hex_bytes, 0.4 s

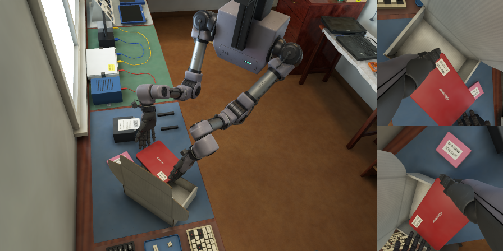R -88 1017 792, 48 30 -82, -42 90 8, 28, tips 55 104 74, 30 142 98, 5 152 104, -20 143 99, -44 121 87. L -12 1021 705, -74 39 55, -8 -86 50, 27, tips 55 -104 74, 30 -143 97, 5 -150 106, -20 -142 101, -44 -121 87. Base. Camera 1989, 5 75 66, 100 -7 0

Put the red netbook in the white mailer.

91F844B0D5E960D6EADC380080080080080080080080080080080080080080080091D69D771A4D8C27BCE0380080080080080080080080080080080C7FF800800800800800800
